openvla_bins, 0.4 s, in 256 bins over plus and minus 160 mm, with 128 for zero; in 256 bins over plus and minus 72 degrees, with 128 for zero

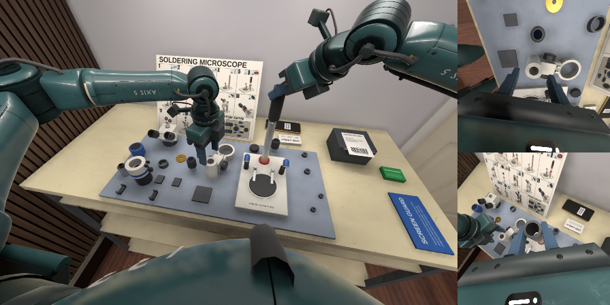R 126 -148 434, -36 8 93, 85 -37 37, 31. L -58 3 515, -1 69 72, 47 -63 62, 56. Base. Head 10 46. Camera 1342, 0 -70 -72

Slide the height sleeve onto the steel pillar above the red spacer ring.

128 131 131 128 128 128 0 128 130 129 128 127 125 131 128 128 128 128 128
